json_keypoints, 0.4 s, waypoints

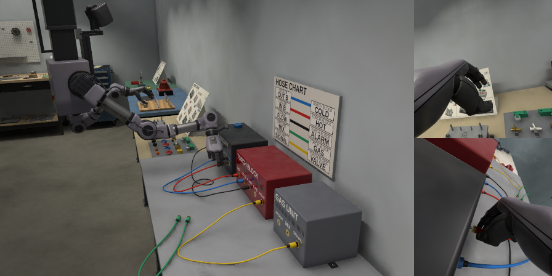R 581 -506 69, 13 2 -99, -38 -92 -7, 9, tips 14 35 125, 21 59 127, 5 58 126, -12 43 55, -28 40 51. L 492 260 259, 58 -35 -73, -81 -12 -58, 41, tips 15 -19 124, 23 -75 125, 5 -74 125, -13 -75 122, -34 -75 109. Base. Camera -182 -1861 726, 43 84 -32, 88 -47 -3
{"right": {"points": [565.6, -508.7, 187.8, 586.8, -493.0, 69.9, 576.0, -519.5, 67.9], "thumb": [14.0, 34.8, 124.9], "index": [21.4, 58.7, 126.8], "middle": [5.0, 58.3, 125.7], "ring": [-11.8, 43.3, 55.5], "little": [-27.8, 40.3, 51.1]}, "left": {"points": [422.1, 302.0, 347.6, 467.5, 256.5, 241.8, 516.3, 263.6, 277.1], "thumb": [14.8, -19.0, 124.3], "index": [23.0, -74.7, 125.3], "middle": [5.0, -74.4, 125.4], "ring": [-13.3, -74.7, 121.8], "little": [-34.0, -75.2, 109.2]}, "base": [0.0, 0.0, 0.000]}

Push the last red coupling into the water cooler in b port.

{"right": {"points": [568.9, -509.5, 188.7, 588.5, -497.9, 70.4, 581.0, -516.4, 69.1], "thumb": [18.0, 61.8, 113.9], "index": [20.4, 41.7, 119.8], "middle": [5.0, 45.3, 119.7], "ring": [-11.8, 43.3, 56.4], "little": [-27.6, 40.4, 51.1]}, "left": {"points": [422.0, 302.1, 347.6, 467.3, 256.6, 241.7, 516.3, 263.7, 277.1], "thumb": [15.5, -19.1, 124.0], "index": [23.2, -74.1, 125.8], "middle": [5.0, -74.8, 125.9], "ring": [-13.6, -74.5, 121.8], "little": [-34.3, -74.9, 109.2]}, "base": [-0.2, -0.1, 0.000]}
